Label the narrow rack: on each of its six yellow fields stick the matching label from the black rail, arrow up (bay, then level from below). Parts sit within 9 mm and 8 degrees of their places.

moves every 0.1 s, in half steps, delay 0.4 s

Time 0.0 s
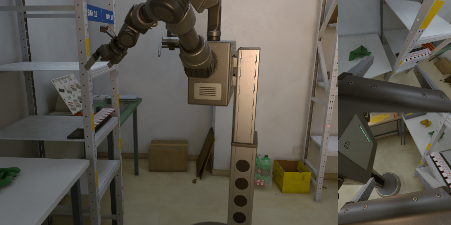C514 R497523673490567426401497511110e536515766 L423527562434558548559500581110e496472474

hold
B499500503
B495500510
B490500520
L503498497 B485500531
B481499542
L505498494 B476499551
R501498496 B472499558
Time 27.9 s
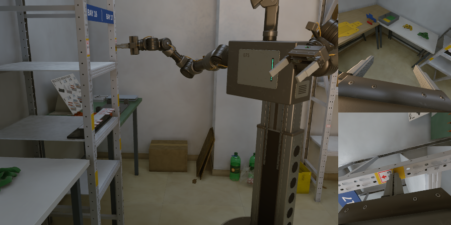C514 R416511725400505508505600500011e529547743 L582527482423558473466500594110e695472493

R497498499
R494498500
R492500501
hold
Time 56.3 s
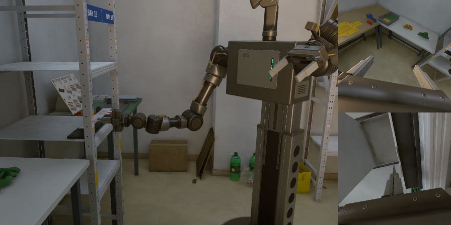C514 R404601631400500508500600500000e529610654 L582527482423558473466500594110e695472493

R571494494501500508500
R541496495
R513500499
hold
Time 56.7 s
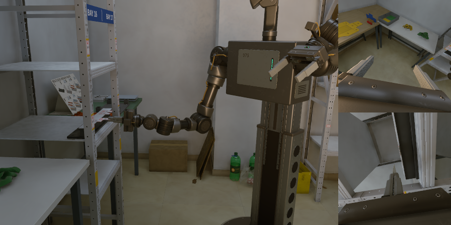C514 R423600629401493508493600501000e543615656 L582527482423558473466500594110e695472493

hold
hold
hold
R500502500 L500502500
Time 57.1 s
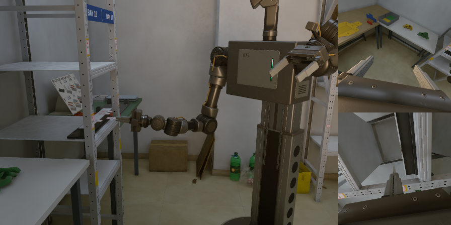C514 R426600629401492508492600501000e547616657 L582527482423558473466500594110e695472493

R500510500e499510498 L500510500e500510500
R500520500e499522498 L500520500e500522500
R500532500e499534498 L500532500e501534502
R500540500e499540498 L500540500e500540500
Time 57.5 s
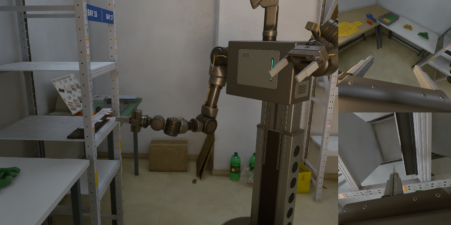C514 R426600629401492508492600501000e547616657 L582527482423558473466500594110e695472493

R500550500e500544500 L500550500e499546496
R500552500e500544500 L500552500e498548494
R500552500e500544500 L500552500e499548496
R500546500e500544500 L500546500e499544498
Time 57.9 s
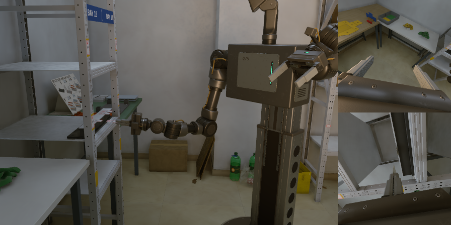C514 R426608629401492508492600501000e547622657 L582534482423558473466500594110e695478493

R500544500e500544500 L500544500e500544500
R500542500e500544500 L501542502e500544500
R500542500e499544498 L501542502e501542502
R500542500e500544500 L500542500e500542500
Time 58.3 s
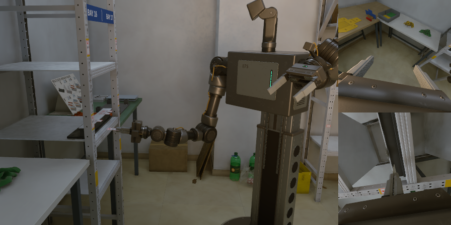C514 R426617629401492508492600501000e547631657 L582544482423558473466500594110e695488492

R500542500e500544500 L500540500e500542500
R501544502e500544500 L500542500e500544500
R500544500e500544500 L500544500e500544500
R500544500e500544500 L500546500e500544500
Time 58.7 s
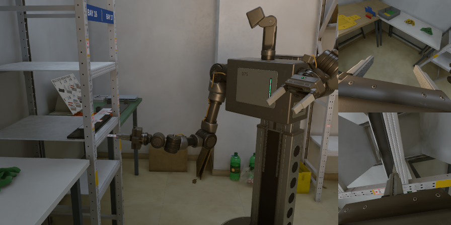C514 R426627629401492508492600501000e547640657 L582554482423558473466500594110e695497492

R500542500e500542500 L500542500e500542500
R500542500e500542500 L500542500e500542500
R500540500e500542500 L500538500e500540500
R500540500e500542500 L500540500e500542500
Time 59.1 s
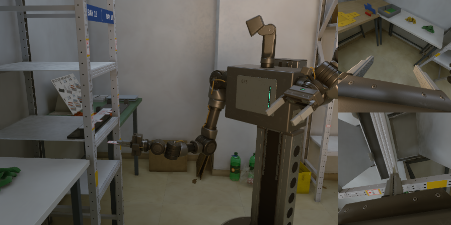C514 R426636629401492508492600501000e547649657 L582563482423558473466500594110e695506492

R500540500e500542500 L500540500e500542500
R500542500e500542500 L500542500e500542500
R500540500e498542501 L500540500e501540502
R500532500e497542499 L500532500e502536506
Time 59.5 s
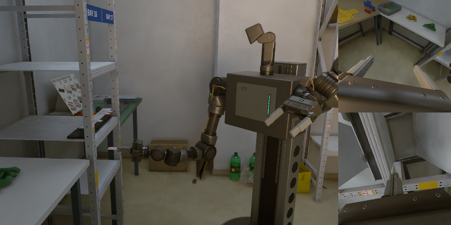C514 R426645629401492508492600501000e547658657 L582571482423558473466500594110e695515492

R501522502e497534499 L501522502e502528506
Re499518498
hold
R500502500 L500500500
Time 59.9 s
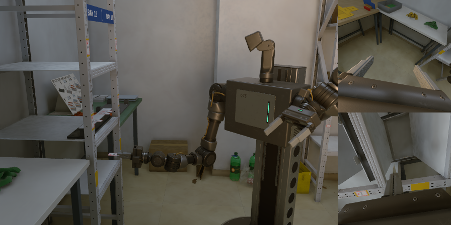C514 R426652629401492508492600501000e547666657 L582579482423558473466500594110e695523493

hold
hold
R498502484500500506500
R496506461500500511500
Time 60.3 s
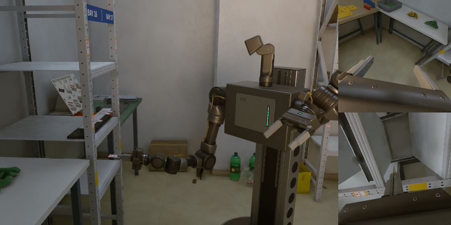C514 R426653629401492508492600501000e547669656 L582579482423558473466500594110e695525493

R489520433500500517500
R482534415502502523500
R478548408503502525500
R476556409502500523500
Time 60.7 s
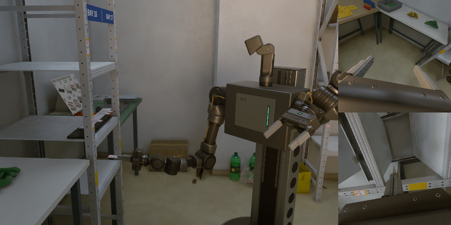C514 R426654624401486508487599501000e546668654 L582579482423558473466500594110e695525493

R471552425500500517500
R464542441500500511500
R462532468501500497500
R462530491501498485500
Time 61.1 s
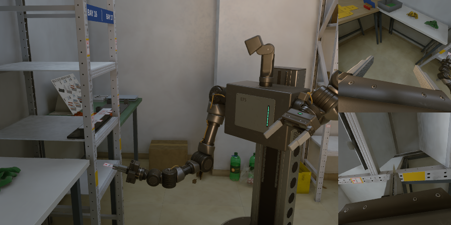C514 R421663606405470509470595503000e538664636 L582579482423558473466500594110e695525493

R464526505498500473500
R464524507497500465500
R468520501496500463500
R473516502496500463500
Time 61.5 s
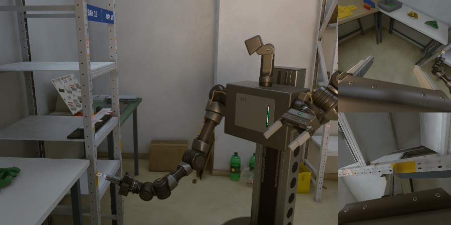C514 R413670600404473509473596502000e527655623 L582580482423558473466500594110e695525493

R479508502497500471500
R485504501498498479500
R488502502
R490500502500500496510
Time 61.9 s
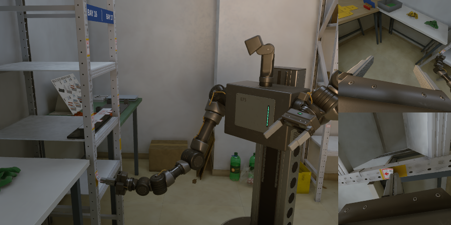C514 R407673601401496510496600500000e527655626 L582579482423558473466500594110e695525493

R494500500500500500507
hold
hold
R498500501
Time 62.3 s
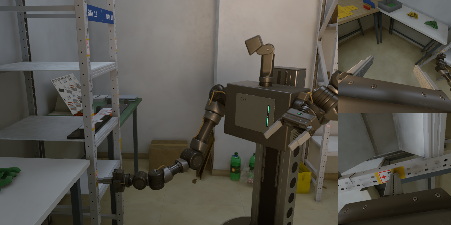C514 R405674601401505509505600499001e526655627 L582579482423558473466500594110e695525493

R496498501
R492498501
R492500501
hold
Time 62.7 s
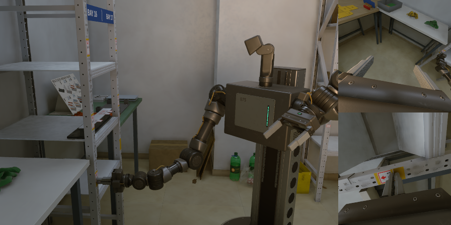C514 R404674601401505509505600499005e525655627 L582579482423558473466500594110e695525493

hold
R494504500500500500506
R494508500500500500513
R494508500
R494502500500500500507
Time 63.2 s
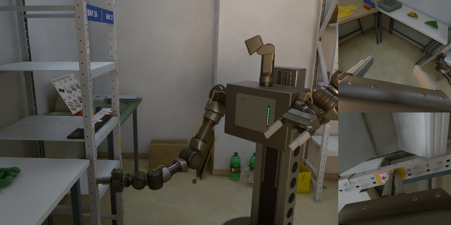C514 R404674601401505509505600499005e524654626 L582579482423558473466500594110e695525493

R494504500
R494502500500500500507
R494504500
R494502500
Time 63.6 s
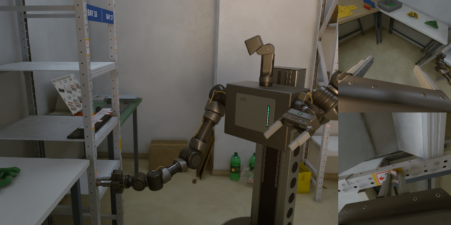C514 R404676601401505509505600500024e524654626 L582579482423558473466500594110e695525493

hold
hold
R500498500
R504492500
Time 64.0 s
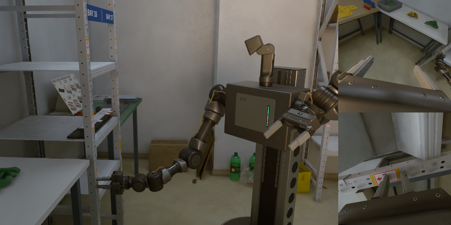C514 R404677601401505509505600500031e524654626 L582579482423558473466500594110e695525493

R504478500499500503500
R502466499500500504500
R494470500500500506500
R488486502
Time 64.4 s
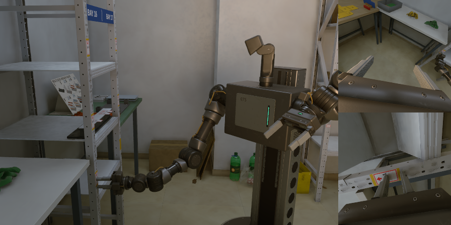C514 R404677601401505509505600500031e524654626 L582580482423558473466500594110e695525493

R490498502500500504500
R492500501500500506500 L498500501
hold
hold
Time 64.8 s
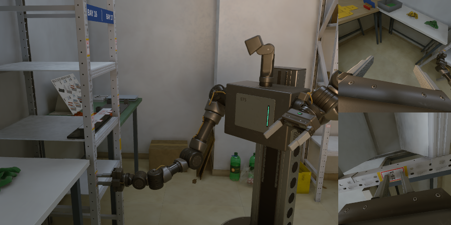C514 R404671601400501509501600500031e524654627 L582579482423558473466500594110e695525493

hold
R507494506500500500493
R523488515
R543472535
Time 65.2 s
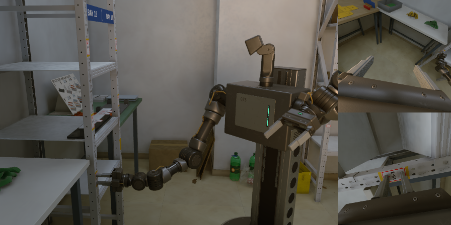C514 R404671601400499509499600500031e524654626 L582579482423558473466500594110e695525493

R554454552
R542442570
R522436579
R507434585
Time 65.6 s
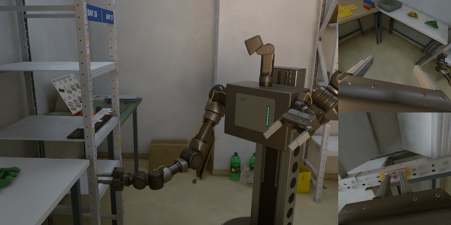C514 R408669604400499509499600500024e529659631 L581580482423558473466500594110e695525493

R505434586
R505432586
R505432586
R503432587
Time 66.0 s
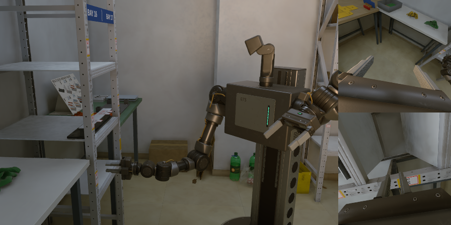C514 R414656620400499509499600500024e536665646 L582580482423558473466500594110e695525493

R503434587500500500500e494496562
R503432587
R506432588
R505432586
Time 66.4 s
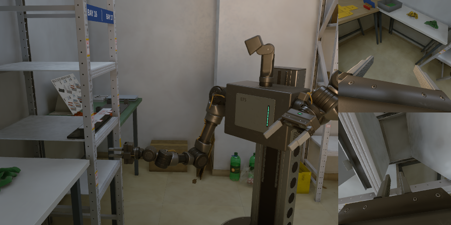C514 R415642638400499509499600500024e535666660 L582580482423558473466500594110e695525493

R505434586
R502434585
R498434584
R492436585
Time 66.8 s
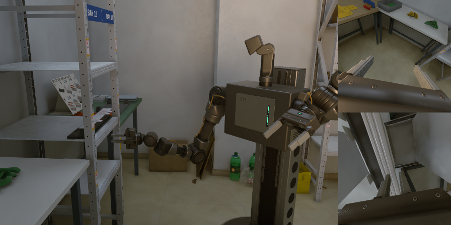C514 R416630653400499509499600500024e533663674 L582580482423558473466500594110e695525493

R488440580
R487454561499500498500
R487470539
R492484518
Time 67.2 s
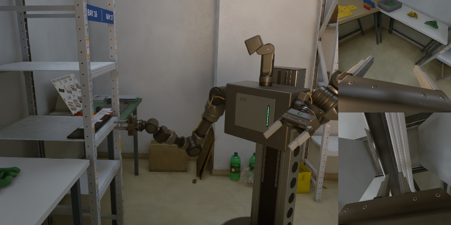C514 R416614673400499509499600500024e530657693 L582580482423558473466500594110e695525493

hold
R500500500
hold
R496500501
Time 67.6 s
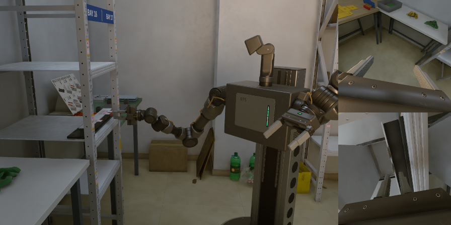C514 R413607682400500509500600500024e527650703 L582579482423558473466500594110e695525493

R477500502
R456500504
R455500505
R467500504
R484500502
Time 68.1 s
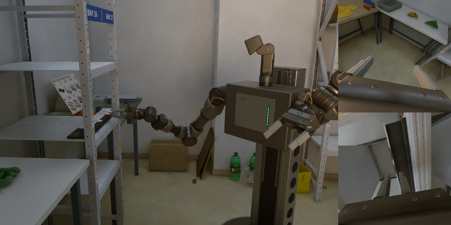C514 R412607683400500509500600499024e526649703 L582579482423558473466500594110e695525493

hold
hold
R500498500500500500476
hold
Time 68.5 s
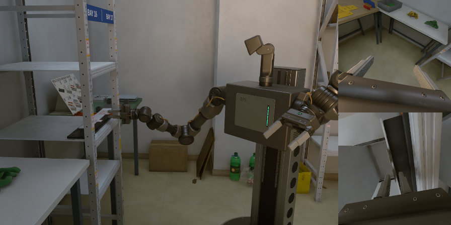C514 R404607683400500509500600500024e521647702 L582580482423558473466500594110e695525493

hold
hold
hold
R500492500
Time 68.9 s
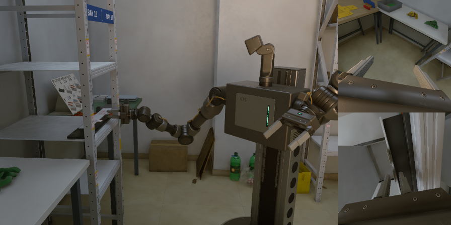C514 R404607683400500509500600500006e521647702 L582580482423558473466500594110e695525493

R502482499
R510474498
R519472499
R515480501
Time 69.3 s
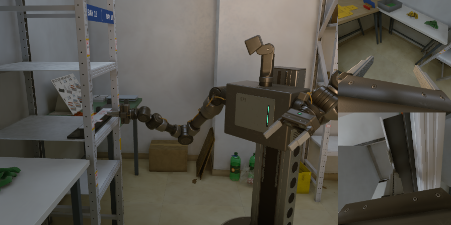C514 R404607683400500509500600500000e521647702 L582580482423558473466500594110e695525493

hold
hold
hold
hold
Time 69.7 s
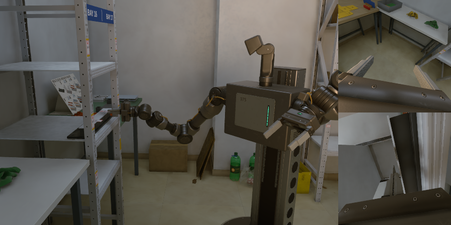C514 R407601683400500509500600500000e520646704 L582580482423558473466500594110e695525493

R519500505501500502500
R539500513502500506500
R568500525502500510500
R589504537501500513500
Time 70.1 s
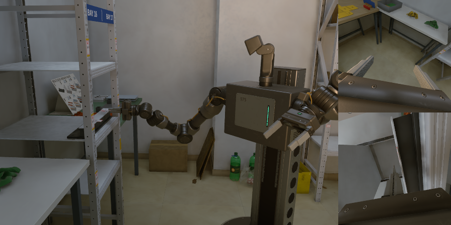C514 R407602683400500509500600500000e520646704 L582580482423558473466500594110e695525493

R593522546501500513500
R578544552501500515500
R549572554501502515500
R521594554501502513500
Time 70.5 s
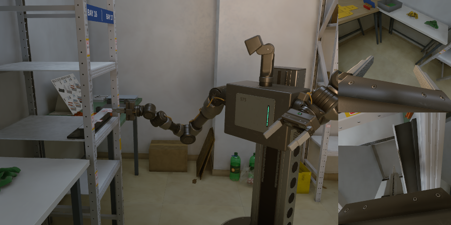C514 R420602688401494509494600500000e533650708 L581580482423558473466500594110e695525493

R505602552501500513500
R500604549501500513500
R500604551502500510500
R500602549502500510500
